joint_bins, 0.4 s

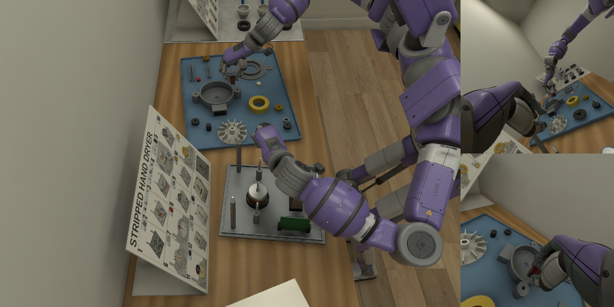R joints 130 61 -116 111 50 -50 69, 561 -243 96, 5 2 -100, 100 0 5, 12, tips 14 35 124, 23 62 124, 6 61 125, -10 43 57. L joints 59 59 -29 112 116 -47 -51, 480 124 172, 20 -54 -82, -28 77 -57, 12, tips 15 -33 125, 23 -60 126, 6 -61 125, -10 -40 66. Torso joints 392. Base. Camera 565 851 1027, 1 -63 -78, -100 1 -1

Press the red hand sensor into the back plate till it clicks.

108 96 141 184 82 67 212 0 128 128 128 128 128 128 128 128 128 128 128 128 127 128 128 127 128 128 127 33 128 128 128 128 128 128 128 128 128 128 128 128 130 128 128 128
